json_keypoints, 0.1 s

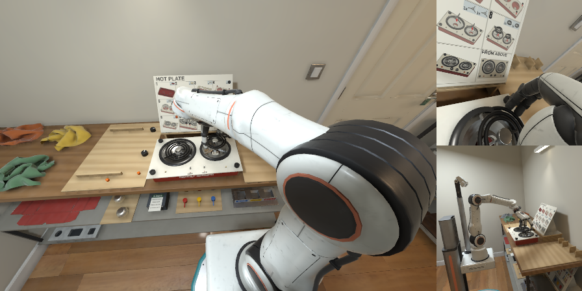R 547 118 137, 1 -1 -100, 65 -76 1, 100, tips 21 7 177, 34 129 178, 9 129 178, -14 61 80, -31 59 72. Base. Head -5 45. Camera 22 150 621, 70 -6 -71, -9 -100 0
{"arm": {"points": [546.4, 118.9, 256.9, 507.8, 163.6, 136.3, 586.3, 72.2, 137.5], "thumb": [21.5, 7.3, 176.9], "index": [33.6, 128.7, 178.4], "middle": [8.9, 129.4, 177.9], "ring": [-14.2, 61.3, 79.7], "little": [-31.2, 59.4, 72.3]}, "base": [0.0, 0.0, 0.000], "head": [-0.087, 0.787]}

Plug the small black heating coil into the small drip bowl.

{"arm": {"points": [546.0, 118.9, 235.2, 512.9, 158.5, 114.6, 580.4, 77.1, 115.7], "thumb": [23.5, 22.3, 176.9], "index": [33.5, 121.1, 178.2], "middle": [8.9, 121.4, 177.9], "ring": [-14.4, 61.6, 79.3], "little": [-30.3, 58.6, 72.7]}, "base": [0.1, -0.1, 0.000], "head": [-0.087, 0.784]}
